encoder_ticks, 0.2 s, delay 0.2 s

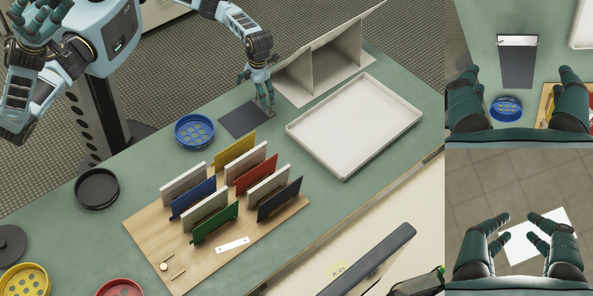R joints 118 83 -55 95 24 -16 -35, 372 -491 813, 56 -6 83, 13 99 -1, 26, tips 19 -21 131, 19 21 131, -19 21 131, -19 -21 131. L joints 79 6 -62 55 -115 105 14, 578 52 123, 0 0 -100, 87 -49 0, 112, tips 19 70 129, 19 -70 129, -19 -70 129, -19 70 129. Torso joints 631. Base. Camera 907 -973 1297, -23 53 -81, 92 40 0
3391,2995,1426,3135,2325,1862,1655,26,19,-21,131,19,21,131,-19,21,131,-19,-21,131,2948,2113,1340,2672,742,3238,2205,112,19,70,129,19,-70,129,-19,-70,129,-19,70,129,631,0,0,2048

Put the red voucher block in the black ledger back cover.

3385,2965,1365,3072,2653,1683,1572,26,19,-21,131,19,22,131,-19,22,131,-19,-22,131,2948,2114,1340,2673,742,3238,2205,112,19,70,129,19,-70,129,-19,-70,129,-19,70,129,631,0,0,2048
